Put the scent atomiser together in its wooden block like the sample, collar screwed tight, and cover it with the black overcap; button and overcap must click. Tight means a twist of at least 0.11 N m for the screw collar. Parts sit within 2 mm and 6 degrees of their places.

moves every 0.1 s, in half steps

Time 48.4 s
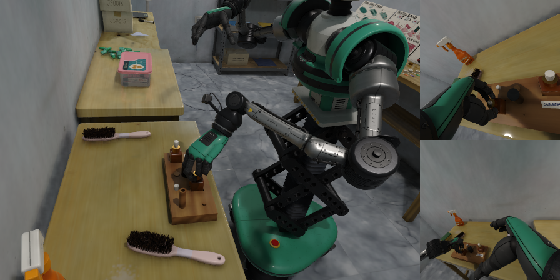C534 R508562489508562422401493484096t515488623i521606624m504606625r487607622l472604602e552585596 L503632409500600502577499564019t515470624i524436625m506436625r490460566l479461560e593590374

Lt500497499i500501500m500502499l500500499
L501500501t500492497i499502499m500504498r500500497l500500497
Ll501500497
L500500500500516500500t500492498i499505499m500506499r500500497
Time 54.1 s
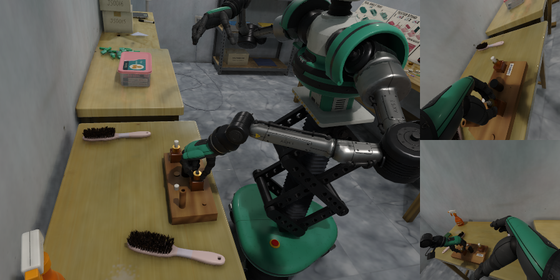C534 R508562489508562422401493484096t515488623i521606624m504606625r487607622l472604602e552585596 L503633408501600500583500444015t516468624i523438625m506438625r490459558l479460552e601576367

L499500499501604501500t499488496r499499499l500499499
L497500500503612500500
L499500501501614499500
L499500501501606499500t499494498i500502499m500503499
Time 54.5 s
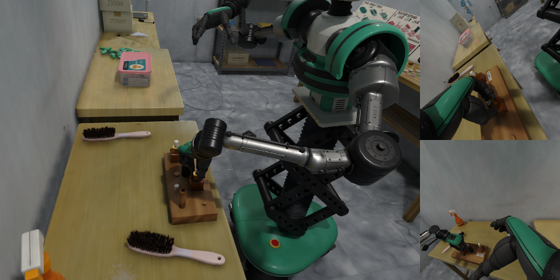C534 R508562489508562422401493484096t515488623i521606624m504606625r487607622l472604602e552585596 L503633408499600501521501402015t517468624i523438625m505438625r490458557l478459551e587585373

L500500500500588497500t499500500i500501500m500499500r501500500
L500500500500560497500t497501500i500499500m500498500
L500500500499530499500t497502500i500498500m500498500
Lt497502500i500497500m500498500
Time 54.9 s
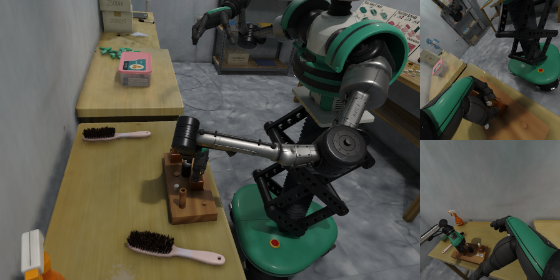C534 R508562489508562422401493484096t515488623i521606624m504606625r487607622l472604602e552585596 L503633408499600502476502403018t517470624i524437625m505436625r491458557l478459551e575587379

Lt499502500i500497500m500497500
L500498500t499503500i500496500m500496500
Lr499501501l500501501
Lt499503500i500498500r499500503l500500503
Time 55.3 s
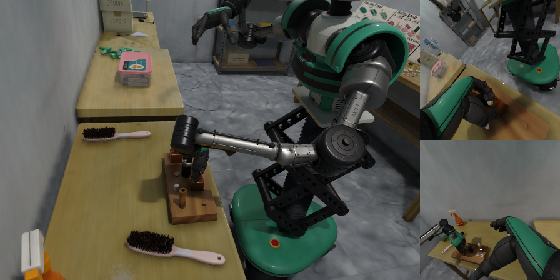C534 R508562489508562422402493484096t515488623i521606624m504606625r487607622l472604602e552585596 L502633408500600502475501403025t516473624i524433625m505432625r491459557l478459551e575587380

L500500500500486500500i500498500m501499500r500501504l500501503
L501500501500464500500r500501507l501502506
L503500500500438500500e557492469
L501498501500416500500r500500504l500501504
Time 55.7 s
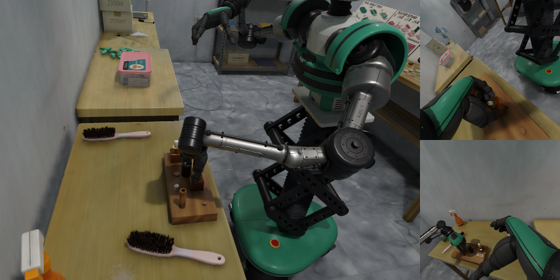C534 R508562489509562422402493484096t515488623i521606624m504606625r487607622l472604602e552585596 L503633408500600501499501400028t515475624i524431625m506431625r490460564l479461557e581587376

L501498501500404503500l500500502
L501500501500400503500r500500501
L501498501501408501500
L500498503501424501500
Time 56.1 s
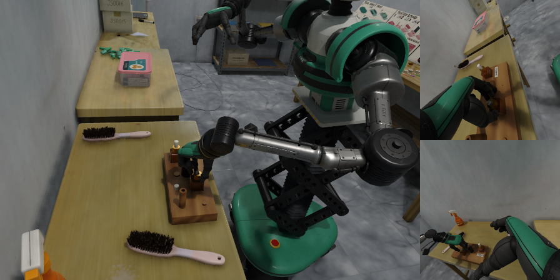C534 R508562489509562422402493484096t515488623i521606624m504606625r487607622l472604602e552585596 L503633408500600501562500422029t515475624i524431625m506431625r490460566l479461559e597580369

L500498503501448501500
L500498503501476501500
hold
hold
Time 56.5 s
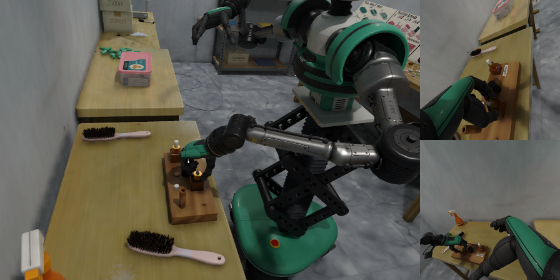C534 R508562489508562422401493484096t515488623i521606624m504606625r487607622l472604602e552585596 L503633409500600502579501438029t515475624i524431625m506431625r490460566l479461559e601577367

Lt500496500i500504500m500505500
hold
Lm500505500
Lt500502500i500504500m500504500
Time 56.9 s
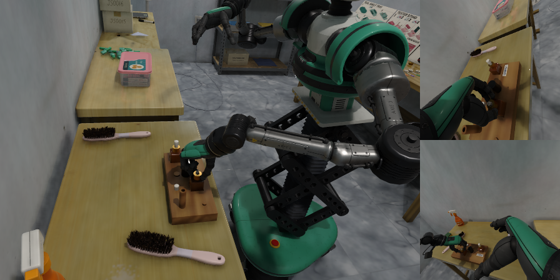C534 R508562489508562422402493484096t515488623i521606624m504606625r487607622l472604602e552585596 L503633409500600502578501438021t515472624i524435625m506437625r490460566l479461559e601577367

Lm500503500
Li500504500
Lt500496500i500499500m500501499
Lt500491498i499501499m500503498r500499498l500499498
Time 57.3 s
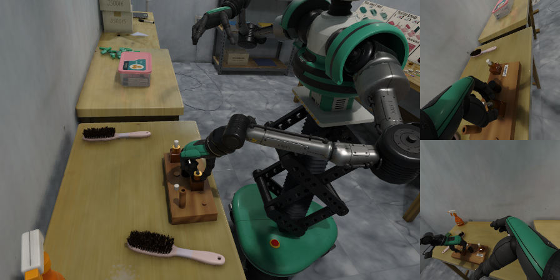C534 R508562489508562422402493484096t515488623i521606624m504606625r487607622l472604602e552585596 L503633409500600502578501438019t515472624i524438625m506438625r490460566l479461559e601577367

Lt501487497i499502499m500505498r500500497l501500497
Lt500494499i500501500m500504499r500500497l501500497
Lt500495499i500501500r500500497l501499498
Lt500494499m499505498r500500497l501500498
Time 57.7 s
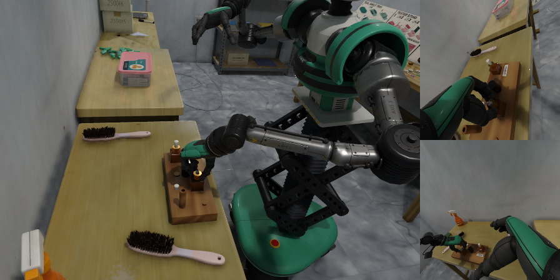C534 R508562489508562422402493484096t515488623i521606624m504606625r487607622l472604602e552585596 L503633409500600502578501438017t515470624i523438625m506438625r490460562l479460556e601577367

Lt500492498i500503499m499507498r500500497l500500498
Lr500500497l500500498
Ll500500498
L500500497500504500500t501486497i499505499m500508497r500499498l500499498
L501500496499514499500t501484495i499506498m500509496
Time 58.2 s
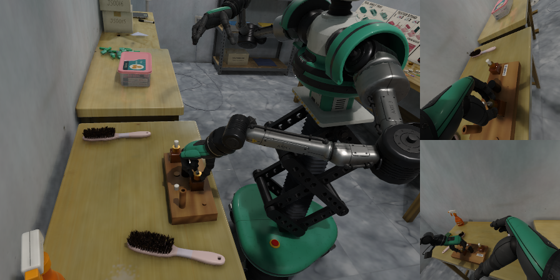C534 R508562489508562422402493484096t515488623i521606624m504606625r487607622l472604602e552585596 L503633409500600502577501436015t515470624i523440624m506439625r491459558l479460552e600577367

L501500496499540499500t501483495m500510496r499499498l500499499
L500502497499576499500t501485495i499506498l500499499
L500502500501602499500t500486496r499499499
L500500500501610499500t497486496i499508498r500498499l500499499
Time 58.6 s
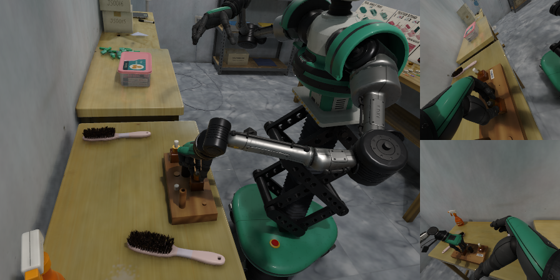C534 R508562489508562422401493484096t515488623i521606624m504606625r487607622l472604602e552585596 L503633408500600501531501405013t521468624i523440624m506440625r490458557l478459551e592584371

L500500500500604500500
L500500500500588500500t492485495m500510496
L501500499500560500500t495493498i499504499m500504498
L501500499499532499500t498500500i500501500m500499500r500501500
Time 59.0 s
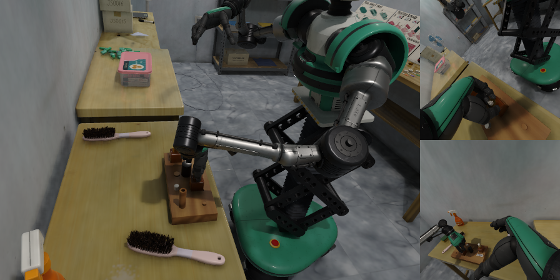C534 R508562489508562422401493484096t515488623i521606624m504606625r487607622l472604602e552585596 L502633408499600502478502402013t523468624i524438625m505442625r490457556l478458551e577587379

L501500499499512499500t499501500i500500499m500497500
Lt498502500i500500499
Lt498502500i499498499m500497500
Lt499503500i500497500m500497500
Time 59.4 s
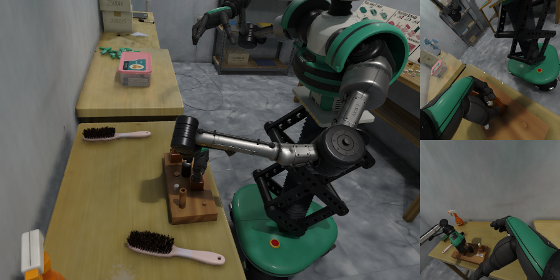C534 R508562489508562422402493484096t515488623i521606624m504606625r487607622l472604602e552585596 L503633408500600501475501403019t521471624i524437624m505437625r490458556l478458551e575587380

Lt497505500i500495500m501493500r500502502l500500502
Lt496503500i500496501r500501506l501502505
Lt495502500i500497501r500501505l500502503
L501494501l501502505
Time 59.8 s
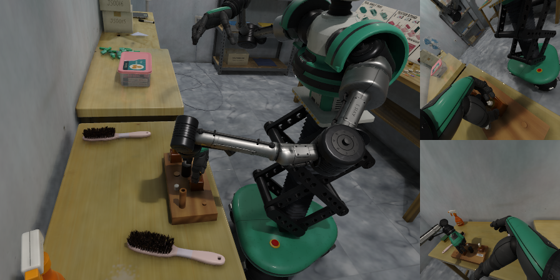C534 R508562489508562422402493484096t515488623i521606624m504606625r487607622l472604602e552585596 L503633408500600501476501403028t517474624i524432625m506431625r490460561l478460555e575587380

L501486501i500499500r500500502l500500503
L500472500t499501500r500500502
L500456500r500500502l500500502e499482490
L500452500r500500502
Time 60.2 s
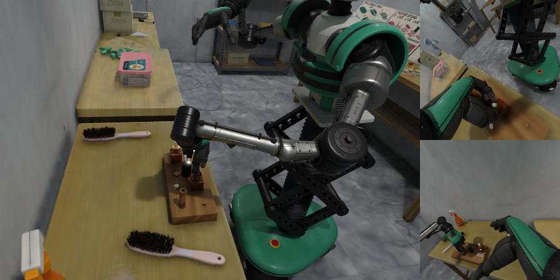C534 R508562489508562422401493484096t515488623i521606624m504606625r487607622l472604602e552585596 L503626408500600501476501403029t516475624i524431625m506431625r490460564l478460558e575585379

L501464501r500500502
L500478500r500500502
L500490500l501500501
hold
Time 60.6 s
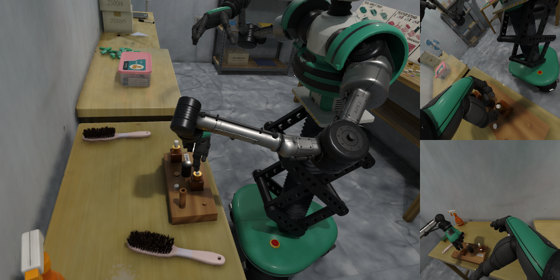C534 R508562489508562422402493484096t515488623i521606624m504606625r487607622l472604602e552585596 L503623408500600501476501403029t516475624i524431625m506431625r490460566l479461560e575583378

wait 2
Lt500501501i500498501m500501500
Lt499509502i499489502m499508496
Lt499521502i497476502m499519479
Lt500527500i495470499m500524460
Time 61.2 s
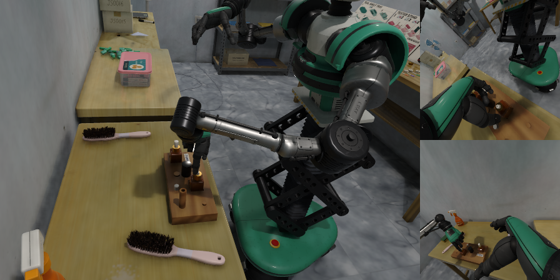C534 R508562489508562422402493484096t515488623i521606624m504606625r487607622l472604602e552585596 L503623408500600501476501403045t515490627i522413628m505447611r490460566l479461560e575583378

Lt500527497i495475496m501515459
Lt500518496i494487496m501505473
hold
Lm500500496
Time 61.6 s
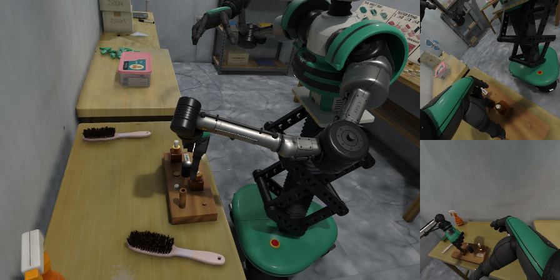C534 R508562489508562422402493484096t515488623i521606624m504606625r487607622l472604602e552585596 L503623408500600501476501403071t515512623i515395624m506456576r490460566l479461560e575583378

Lt500501500
hold
hold
hold
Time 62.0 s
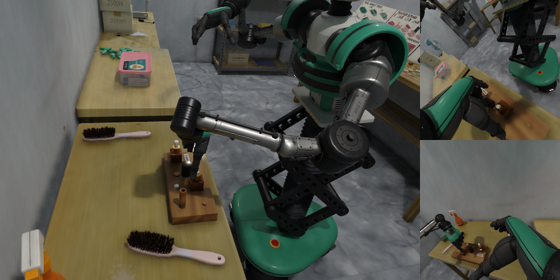C534 R508562489508562422402493484096t515488623i521606624m504606625r487607622l472604602e552585596 L503623408500600501475501403071t515512623i515395624m506456575r490460566l479461560e575583378

L496500499500492503500t500495501i500505501
L492500497500484508500t500489501i500511501
L487498496499478513500t500489501i500512501
L487498496499476513500t500487500i500508499
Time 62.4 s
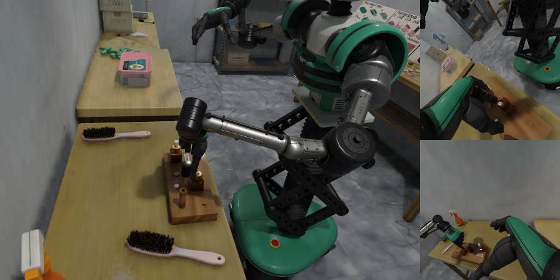C534 R508562489508562422402493484096t515488623i521606624m504606625r487607622l472604602e552585596 L500622407494600500487500401054t515501624i515408626m506456575r490460566l479461560e577583376

L486498494499474513500t500488500i500509499
L484500496499472516500t500488500i500511500
L484498496499472516500t500487500i500513500
L484498496499474516500t500489500i500512500
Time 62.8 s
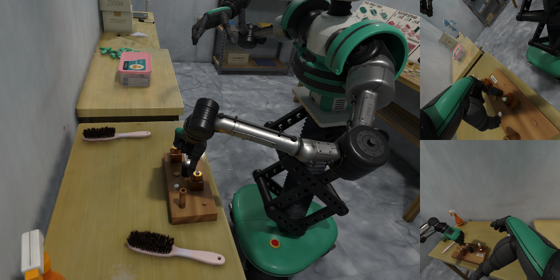C534 R508562489509562422402493484096t515488623i521606624m504606625r487607622l472604602e552585596 L497622406484599497507498400032t515486624i515422625m506456575r490460566l479461560e583583374

L484498496497474514500t500490500i500512500
L484500496497472514500t500491500i500511500
L484500499500472514500t500491500i500505500
L486500497499474516500t500497500i500504500
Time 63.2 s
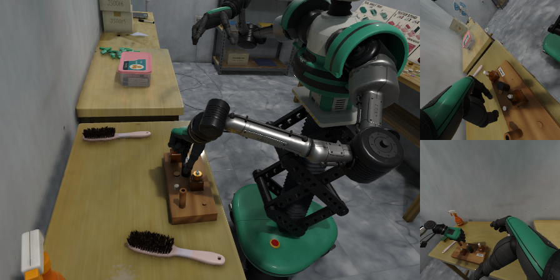C534 R508562489509562422402493484096t515488623i521606624m504606625r487607622l472604602e552585596 L493622406476597493527499404015t515474624i515432625m506456574r490460566l479461560e589582371

L484500496499472516500t500497500
L484504496499472516500t500497499i500506499m500500499
L486516497499476513500t500498500i499501500m500500499
L489528497499484510500i500499500m500500501
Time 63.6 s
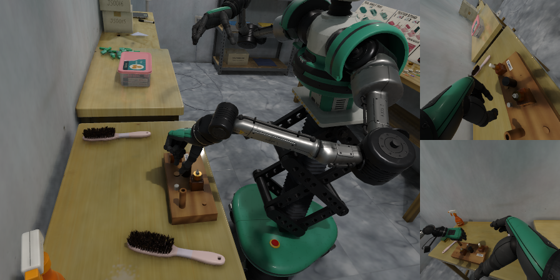C534 R508562489508562422402493484096t515488623i521606624m504606625r487607622l472604602e552585596 L490624405469594486544501410011t515472624i515436625m506456574r490460566l479461560e594581370

L493534499499492504500m500500501
L497532500i500499500
L500522500
hold
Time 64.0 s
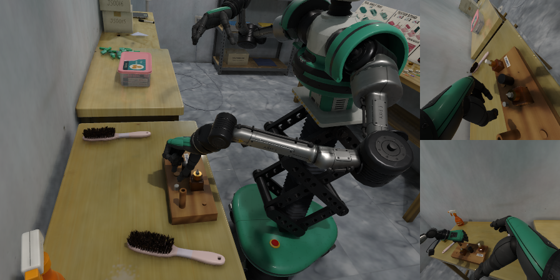C534 R508562489508562422401493484096t515488623i521606624m504606625r487607622l472604602e552585596 L489630404468594485546502411012t515472624i515434625m506456575r490460566l479461560e594584371

hold
hold
hold
L501514501500500503500
L501530501
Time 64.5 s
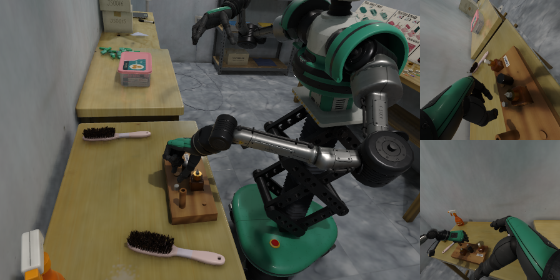C534 R508562489508562422402493484096t515488623i521606624m504606625r487607622l472604602e552585596 L489632405467593485546502411012t515472624i515434625m506456575r490460566l479461560e595584371

L501544501
L501546501
L501540501
L500526500
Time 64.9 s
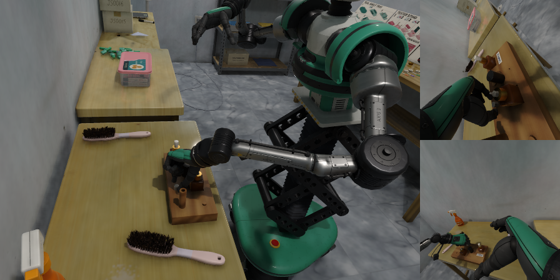C534 R508562489508562422401493484096t515488623i521606624m504606625r487607622l472604602e552585596 L489640405467593486546502411012t515472624i515434625m506456575r490460566l479461560e595587372

L500512500
hold
hold
Lt500497500i500503500
Lt500495500i500505500
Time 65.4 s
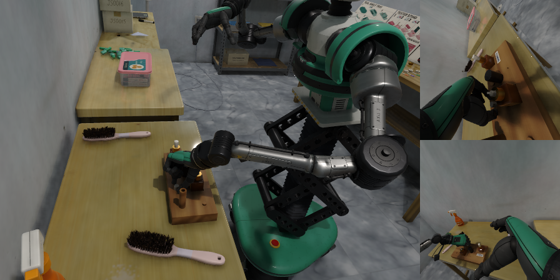C534 R508562489508562422402493484096t515488623i521606624m504606625r487607622l472604602e552585596 L489641405467593485546502411010t515471625i515436625m506456575r490460566l479461560e595588372

Lt500495500i500505500
L500500500
Lt501495499i501505499m500500499l500500499
Lt501493498i501507498m500500497r500500497l500500497
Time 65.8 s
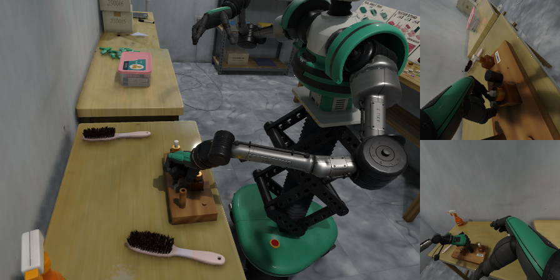C534 R508562489508562422402493484096t515488623i521606624m504606625r487607622l472604602e552585596 L489641405467593485546502411003t515466624i516441625m506456574r490460566l479461559e595588372

hold
Lm500500497r500500497
Lm500500497r500500497l500500498
Lm500500497l500500498
Lm500500497r500500497l500500498
L500498500m500500497r500499498l500499498
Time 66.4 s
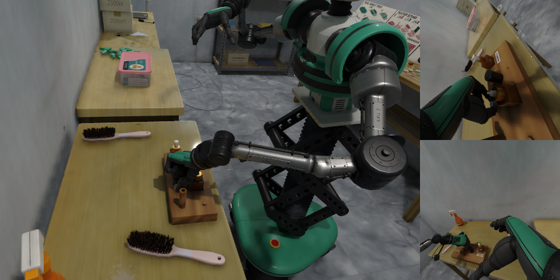C534 R508562489508562422402493484096t515488623i521606624m504606625r487607622l472604602e552585596 L489641405467593486546502411002t515465624i516441625m506456569r490460560l479460555e595588372

L500488500
L500470500t501494498i501506498m500500497r500499498l500499498
L500440500
L503418500500498500500r499499499e502462482
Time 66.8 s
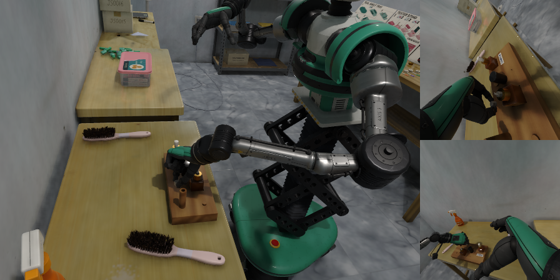C534 R508562489508562422401493484096t515488623i521606624m504606625r487607622l472604602e552585596 L489635405467593485546502411002t515465624i516441625m507456565r490459558l478459553e595585371

L517414506500490500500t500493498i501507498m500499499r499499499
L534428511500482500500m500499498l500499499
L552458516500474500500t501491498i502509497r500499498
L564488519499470499500t501490497i502510496
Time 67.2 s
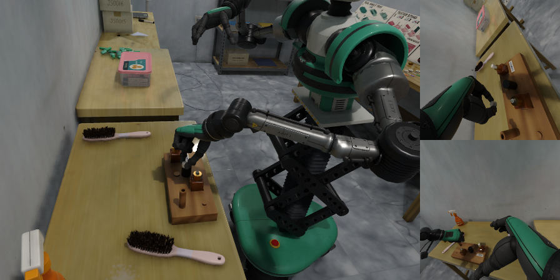C534 R508562489509562422402493484096t515488623i521606624m504606625r487607622l472604602e552585596 L496621406469593481556502417002t515465624i516442625m507455564r490458557l478458552e601574366

L549510516500478500500t502489497i502511496
L527518510501488499500l500500499
L510516504501496499500
Lm500500499
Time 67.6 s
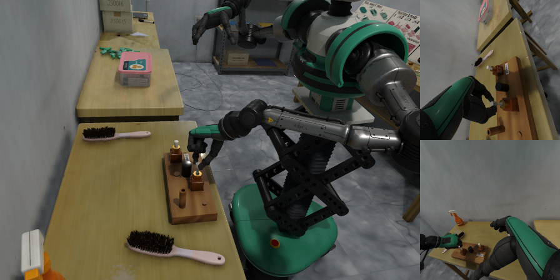C534 R508562489508562422401493484096t515488623i521606624m504606625r487607622l472604602e552585596 L503624409472594478565502424002t515465624i517442625m507455563r490457556l478458551e606567364

Lt501489497i501510497
hold
Lt501490497i501510497
Lt501492497i501509497
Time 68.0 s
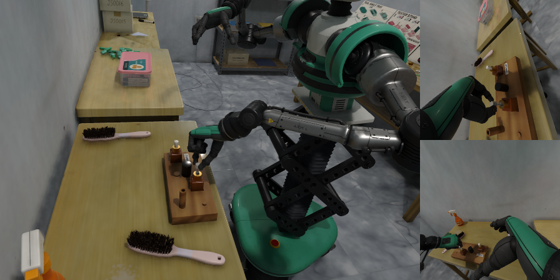C534 R508562489508562422402493484096t515488623i521606624m504606625r487607622l472604602e552585596 L503624409472594478565502424001t515465624i516442625m507455562r490457556l478458551e606567364

Lt501494498i501506498
L500502500500502500500t501495498i501505498m500500501l501500501
L501504499500504500500r500500501
L501506499500506500500t501494498i501507498
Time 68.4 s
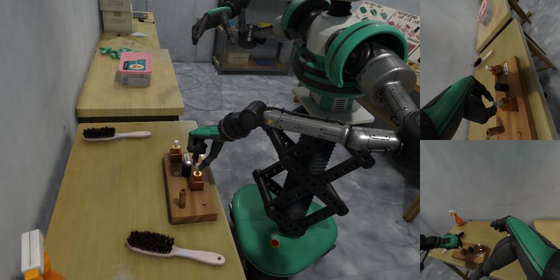C534 R508562489508562422402493484096t515488623i521606624m504606625r487607622l472604602e552585596 L503624409472594479564502423002t515465624i516441625m507455563r490457556l478458551e606567364

L501508499t501491498i501509497
L500508500501502501500t501488497i501512496
L500506500r500499499
L500504500l500500499
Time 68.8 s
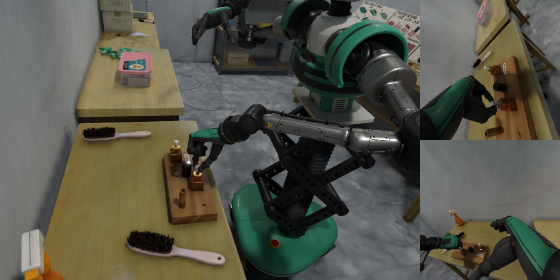C534 R508562489508562422402493484096t515488623i521606624m504606625r487607622l472604602e552585596 L503626408471593480562502422001t515465624i516442625m507455563r490457557l478458552e606567364

Lt501491497i502510497
Lt501492498i502508498m500500499
Lt501493498i501507498
Lt500495498i500506498m499500500
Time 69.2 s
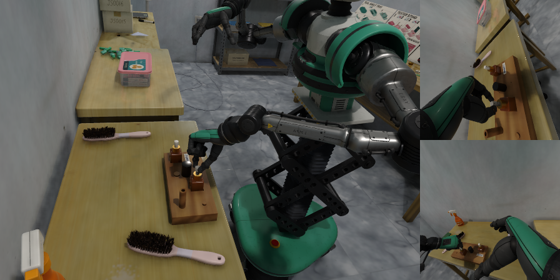C534 R508562489508562422402493484096t515488623i521606624m504606625r487607622l472604602e552585596 L503626408471593480562502422002t515465624i516441625m507455563r490457556l478458551e606567364

L500502500t500496499i500505499m500500502r500501501l501501501
L500506500t500497499i500504499m500501503r500501502l501501502
Lm500501503r500501503l501501503
Lm500501503
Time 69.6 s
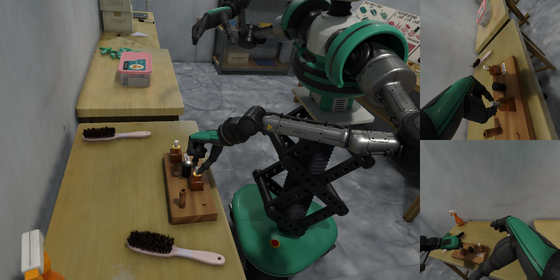C534 R508562489508562422402493484096t515488623i521606624m504606625r487607622l472604602e552585596 L503627409471593480562503422002t515466624i516441626m507456565r490458558l479459553e606567364

Lt500498499i500503499r500501502
Lm500500502r500501502l500501502
Li500502499l500500501
Lt500499500i500501500m500500499r500500499
Lt500500501i500499500m500500499l500499499
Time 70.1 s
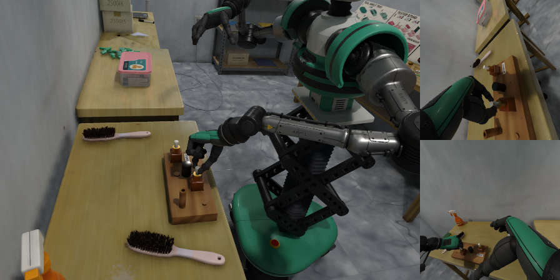C534 R508562489508562422402493484096t515488623i521606624m504606625r487607622l472604602e552585596 L503627408471593480562502422003t515466624i516441626m507456567r490459560l478460555e606567364

Lt500501500i500499500r500499499
Lt500502500i500498500
Lt500503500i499497500
Lt500504500i499496500
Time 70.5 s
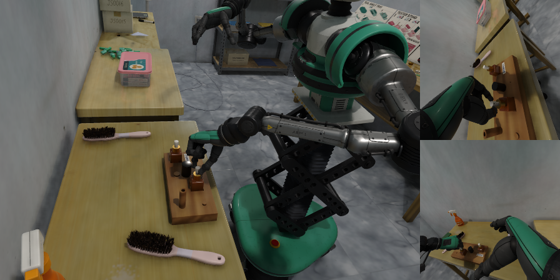C534 R508562489508562422402493484096t515488623i521606624m504606625r487607622l472604602e552585596 L503627408471593480562502422006t515469624i515438625m507456567r490458559l478459554e606567364

Li499496500m500500502r500500502l500500501
Lr500502503l500500502
Li500499500m500500502r500502504
L500498500m500500502r500502503l500500502
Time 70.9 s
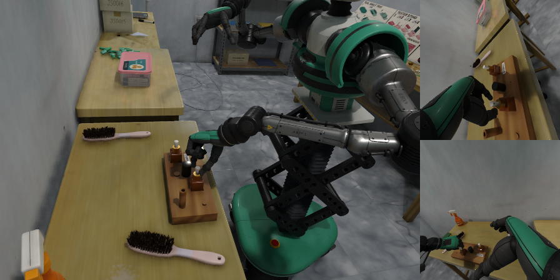C534 R508562489508562422402493484096t515488623i521606624m504606625r487607622l472604602e552585596 L503627408471593480562502422010t515471624i515435625m507456569r490460563l478459556e606567364

L501488501m500500502r500500502
L503478500m500500502r500500502l500500502
L509472492m500500502l501502503
L517476483m500500502
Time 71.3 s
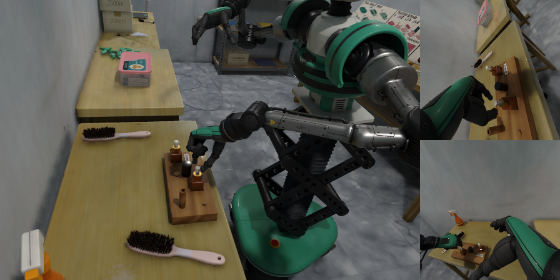C534 R508562489508562422402493484096t515488623i521606624m504606625r487607622l472604602e552585596 L504623407471593480562502422010t515471624i515435626m507457571r490460565l479460559e607564364

L517488483m499500502r500500501
L513502485m499500502
Lm500500502
hold
